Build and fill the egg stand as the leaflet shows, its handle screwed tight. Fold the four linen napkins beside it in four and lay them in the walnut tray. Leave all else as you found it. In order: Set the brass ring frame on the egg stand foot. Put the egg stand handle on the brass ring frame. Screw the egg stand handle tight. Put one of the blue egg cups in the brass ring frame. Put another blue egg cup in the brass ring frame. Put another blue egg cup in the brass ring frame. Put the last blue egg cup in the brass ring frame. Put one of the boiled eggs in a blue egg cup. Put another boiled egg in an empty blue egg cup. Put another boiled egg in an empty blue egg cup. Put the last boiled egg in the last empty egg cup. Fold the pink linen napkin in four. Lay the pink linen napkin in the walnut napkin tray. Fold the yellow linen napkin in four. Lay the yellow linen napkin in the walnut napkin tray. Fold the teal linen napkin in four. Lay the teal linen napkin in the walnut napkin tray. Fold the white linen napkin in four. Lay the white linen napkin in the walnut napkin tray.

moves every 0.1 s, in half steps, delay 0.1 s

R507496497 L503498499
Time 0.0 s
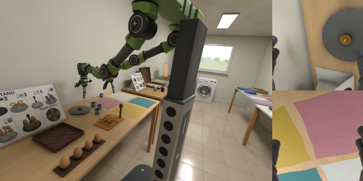C515 R443596572500600500422500563126t500425646i512574647m488574647e505512550 L384596534463588530568548444126t500575645i512426647m488426647e461534472

R503496499501500503500 L503498495499502502500
R497494501501498506500 L504500491
R487494505504494512500 L505502482498506506500
R474492509505488518500 L506504473497510508500
R467490509506480523500 L507504461495516511500
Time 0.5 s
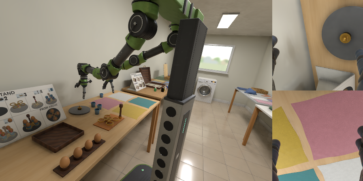C515 R441596573496600501421497562126t500425646i512574647m488574647e505513550 L385597532462587530566549443126t500575645i512426647m488426647e461535471

R462488510505474528500 L511504452493520514500
R463490504507468529500 L513506441490522515500
R466490501507466529500 L518506435489524517500
R470490494508464527500 L521502430489526517500
R476492489508462524500 L525500427486526517500
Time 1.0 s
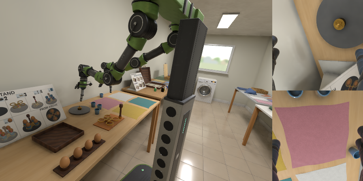C515 R432594575477597503413478544126t500425646i512574647m488574647e508518548 L386598521458585532551551431126t500575645i512426647m488426647e469543464

R480492484507460522500 L526496426484524516500
R485494480508460520500 L529494425484522516500
R488496475508460517500 L531492425484522513500
R491496470508458517500 L536490425484520513500
R496496466509458516500 L538486426483518510500
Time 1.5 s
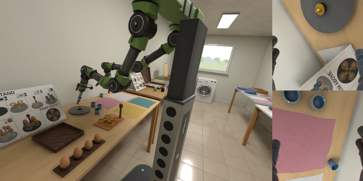C515 R427593571462593499409463516126t500425646i512574647m488574647e513525544 L391597506454584531532548418126t500575645i512426647m488426647e480551453

R499496463509458516500 L539484428483518510500
R504496459508458513500 L538482429482516509500
R506496456509456511500 L540482430482516509500
R510498453509456508500 L541480431481514507500
R512500453509456508500 L541478431481514507500
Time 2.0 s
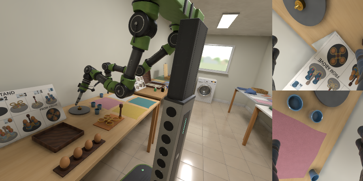C515 R427593562455589491413454484126t500425646i512574647m488574647e518533538 L399594490452584527518539410126t500575645i512426647m488426647e492556444

R515500450510456507500 L542476434482512505500
R519500447510456507500 L542474434484512506500
R522498445511456505500 L544474435482510505500
R525498445511456505500 L544472435482510505500
R530500445511456502500 L545472436482510505500
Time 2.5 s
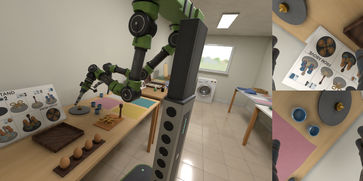C515 R430593551455588483425453454126t500425646i512574647m488574647e524540532 L407589476451585520508527404126t500575645i512426647m488426647e503558436

R532500445511456502500 L545470436483510503500
R534500446512456501500 L546468439483508503500
R536500442512456501500 L546466439482506502500
R540500445512458501500 L547466440482506502500
R542500444512458501500 L547466440483506500500
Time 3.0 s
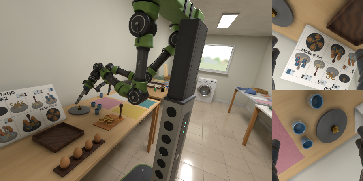C515 R436593539461589477445457429126t500425646i512574647m488574647e532545526 L416583462450586513501515401126t500575645i512426647m488426647e513559430

R546498446513456499500 L547466445483506500500
R549498446514456497500 L546466446486506500500
R550498447514456497500 L541468453486504500500
R551498450514458497500 L536472457487502501500
R552498451514458497500 L530478467490502501500
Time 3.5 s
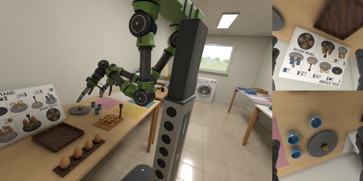C515 R445593528470592475470466411126t500425646i512574647m488574647e541550521 L425576450450586506497504400126t500575645i512426647m488426647e523558424

R556496453515458496500 L521484476493502500500
R557496454515458496500 L514490486
R559494455515456496500
R560494458516456494500
R562492462516458494500
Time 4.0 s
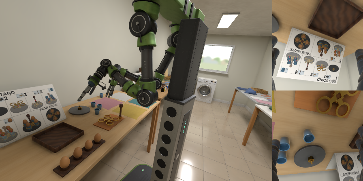C515 R457592518481595477499477403126t500425646i512574647m488574647e550554517 L428573446450587503496501400126t500575645i512426647m488426647e527557422

R563492463516458494500
R565490464516458494500
R566490467516458494500
R565488471517460492500
R566486474519460493500
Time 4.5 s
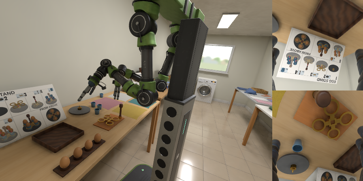C515 R470591510491598485528488405126t500425646i512574647m488574647e561557515 L428573446450587503496500400126t500575645i512426647m488426647e527557422

R566484477519460493500
R562484479518462495500
R557484483516466494500
R545488487513472495500
R533490494509480497500
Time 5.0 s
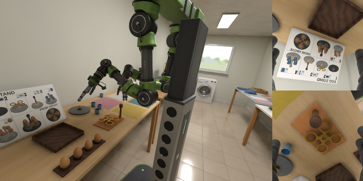C515 R483588506498600497553498415126t500425646i512574647m488574647e571558515 L428573446450587503496500400126t500575645i512426647m488426647e526557422

R519494496
R510496499501496498500
hold
hold
R503500499
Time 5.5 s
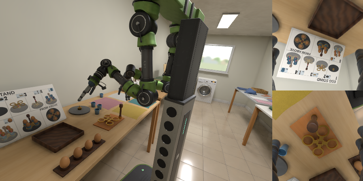C515 R486587505500600500558500419126t500425646i512574647m488574647e574559516 L428573446450587503496500400126t500575645i512426647m488426647e526557422

L503498499
hold
hold
R504498498 L504496501
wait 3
R503502499t500501500i500499500m500499500
R502504501t500505502i500496501m500496501
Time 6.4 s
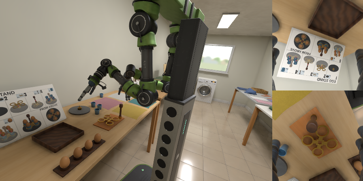C515 R486587505500600500558500419126t500425646i512574647m488574647e574559516 L429573446450587503496500400126t500575645i512426647m488426647e526557422

R501510503t500503500i500497500m500497500
R498516506t500504501i500497501m500497501
R497522508t500512503i500491503m500491503
R494526508t500505499i500495499m500495499
R494528508t500508499i500491499m500491499 L503498499
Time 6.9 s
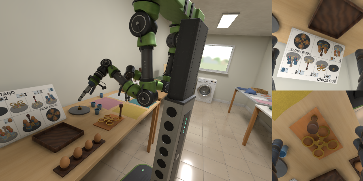C515 R486589506500600500558500419120t500431647i512569648m488569648e575559516 L429573446450587503496500400126t500575645i512426647m488426647e526557422

R493528507t500505498i500494498m500494498
R496528507502498501500t500508499i500491499m500491499
R496528507t500503500i500498500m500498500
R497530505t500512501i500491501m500491501
R497530505t500504500i500495500m500495500
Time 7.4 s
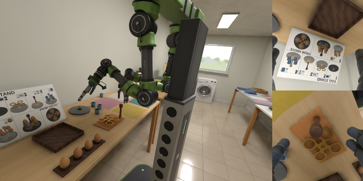C515 R484595507500600500559500419096t500443646i512556647m488556647e575559516 L429573446450587503496500400126t500575645i512426647m488426647e526557422

R498530503t500509499i500490499m500490499
R499530504t500501499i500499499m500499499
R501530503t500512499i500491500m500491500
R502532501t500504500i500495500m500495500
R502532501t500504500
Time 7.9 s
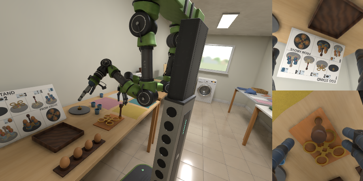C515 R483602508500600500559500419079t500452646i512549647m488549647e576559516 L429573446450587503496500400126t500575645i512426647m488426647e526557422

R503530499t500504500i500495500m500495500
R503526499i500495500m500495500
R503522499t500505500i500495500m500495500
R503518499i500498500m500498500
R502512501t500510498i500492499m500492499
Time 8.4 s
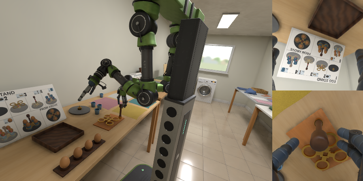C515 R483608508500600500559500419063t500460646i512540647m488540647e576559517 L429573446450587503496500400126t500575645i512426647m488426647e526557422

Rt500503500i500497500m500497500
Rt500499500i500499500m500499500
hold
hold
Ri500501500m500501500
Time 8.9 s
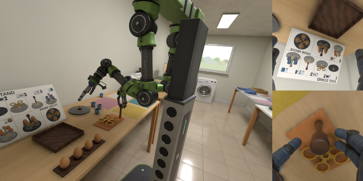C515 R483610508500600500559500419057t500462646i512537647m488537647e577559517 L429573446450587503496500400126t500575645i512426647m488426647e526557422

Rt500499500
R502498497t500505500i500495500m500495500
R502494497
Rt500505500i500495500m500495500
R501494498t500505500i500495500m500495500
Rt500505500i500495500m500495500
Rt500505500i500495500m500495500
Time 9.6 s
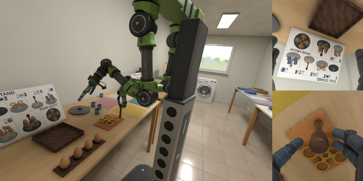C515 R483609508500600500559500419047t500467646i512532647m488532647e577559517 L429573446450587503496500400126t500575645i512426647m488426647e526557422

Rt500505500i500495500m500495500
Rt500505500i500495500m500495500
Rt500505500i500495500m500495500
Rt500505500i500495500m500495500
Rt500505500i500495500m500495500
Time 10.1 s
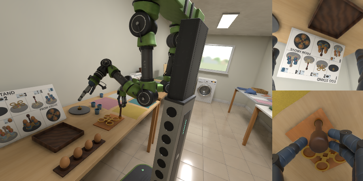C515 R483609508500600500559500419033t500475646i512525647m488525647e576559517 L429573446450587503496500400126t500575645i512426647m488426647e526557422

Rt500505500i500495500m500495500
Rt500505500i500495500m500495500
Rt500504499i500497499m500497499
R503500499t500513494i500490496m500490496
Rt500522490i500484494m500483494
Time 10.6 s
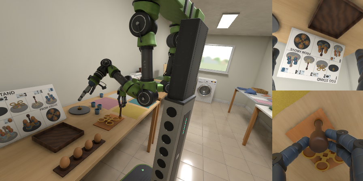C515 R483609508500600500559500419024t500479646i512520647m488521647e576559517 L429573446450587503496500400126t500575645i512426647m488426647e526557422

Rt500524489i500481493m500481493
Rm500480493
Ri500481493
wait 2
R503492499
R503482499
R503466499
R502450501
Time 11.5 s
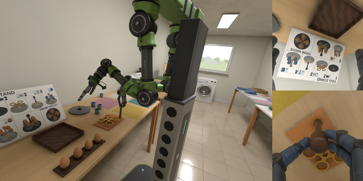C515 R483608508500600500559500419021t500481645i512519646m488520646e576559517 L429573446450587503496500400126t500575645i512426647m488426647e526557422

R502434504
R505426511500502500500
R511430527
R518442546500504500500
R522462563500506500500
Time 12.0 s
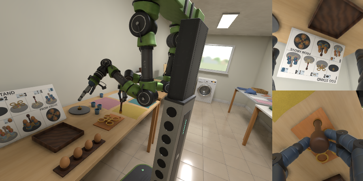C515 R483596510500600500558500419021t500481645i512519646m488520647e576559516 L429573446450587503496500400126t500575645i512426647m488426647e526557422

R525480574500508500500
R526490580500508500500 L506500502498502499500
R526494580500508500500 L510504507497506498500
R526494580 L517510514496514495500
R527494578503506499500 L523516523494520494500
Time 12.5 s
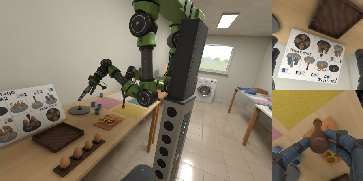C515 R488591525500600499554500416021t500481645i512519646m488520647e581559518 L429573447451587503494500400126t500575645i512426647m488426647e527557422

R527494578503506499500 L530522530492526490500
R528496579503508499500 L536526536492530487500
R526494580502508501500 L538528540490534486500
R526494580502508501500 L540528541490536486500
R526494580500508500500 L540528541490536486500
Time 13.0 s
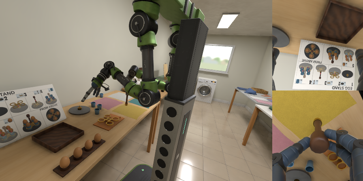C515 R494590542500600500550500414021t500481645i512519646m488520647e585559517 L435578453458591506476495403126t500575645i512426647m488426647e528556418

R526496580500506500500 L540530541490536486500
R526494580500506500500 L540530541491536484500
R526494580502506501500 L540530541491536484500
R526494580503508499500 L538528540491534484500
R526494580503508499500 L538530540490534486500
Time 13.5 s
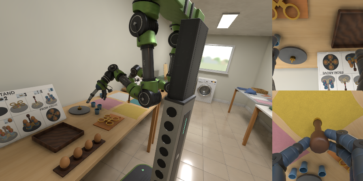C515 R499589559500600499546499411021t500481645i512519646m488520647e585559516 L444584462470595508451492413126t500575645i512426647m488426647e528555414

R527494578503508499500 L540530541490536486500
R525494577502506501500 L540530541492536487500
R524494572502506501500 L540530541493536486500
R521496562500506500500 L538530540491534484500
R516496547 L539528543491536484500
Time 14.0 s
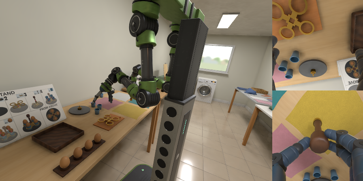C515 R504588575500600500541500409021t500481645i512519646m488520647e582559516 L452591471481598507430492430126t500575645i512426647m488426647e525555411

R510496531t500521491m500480492 L539530543490536486500
R506496516 L539530543490536486500
L540534541490534486500
L539544543492532487500
L537556542493530488500
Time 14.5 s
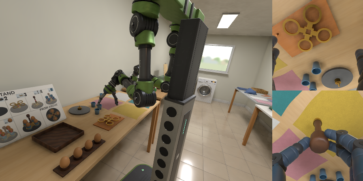C515 R506588582500600500539500408021t500481645i512519646m488520646e580559518 L460598480493600503413495451126t500575645i512426647m488426647e521556412

L530568537495522489500
L523574530497514493500
L518572524
L512564518
L509548511
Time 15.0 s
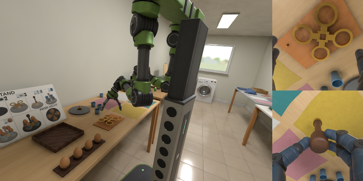C515 R506588582500600500539500408021t500481645i512519646m488520646e580559518 L466612487500600499407499464126t500575645i512426647m488426647e517557415

L506532506
L505516503
L502506501
hold
hold
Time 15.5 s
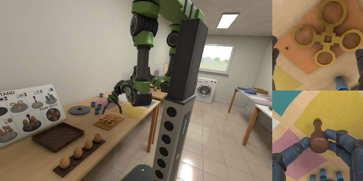C515 R506588582500600500539500408021t500481645i512519646m488520646e580559518 L467619489500600499406499465126t500575645i512426647m488426647e516557416

hold
hold
hold
R501498498 L501500498
R499498497 L499500497
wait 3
L501502498
L503506499
L501514498
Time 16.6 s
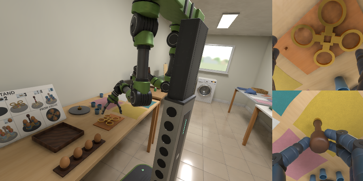C515 R506588582500600500539500408021t500481645i512519646m488520646e580559518 L467619489500600499407500465126t500575645i512426647m488426647e516557416

L501520498
L501526498
L501532498503502499500
L500534500
L501536498
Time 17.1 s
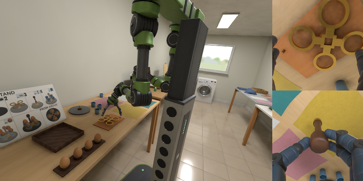C515 R506588582500600500539500408021t500481645i512519646m488520646e580559518 L467624489500600500406500465126t500575645i512426647m488426647e516557416

L501536498
L501536498
L501532498
L500528500
L501520498
